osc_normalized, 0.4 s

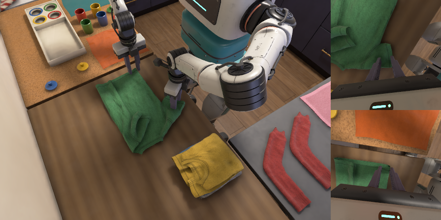R 365 -136 28, 0 0 -100, -100 0 0, 31. L 301 121 28, 0 -1 -100, -83 -55 0, 35. Base. Camera 602 531 808, -27 -44 -86, -85 53 -1

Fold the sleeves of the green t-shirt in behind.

[-0.001, -0.001, -0.078, 0.000, 0.000, 0.000, 0.52, 0.001, -0.001, -0.076, 0.000, 0.000, 0.000, 0.45, 0.000, 0.000, 0.000]
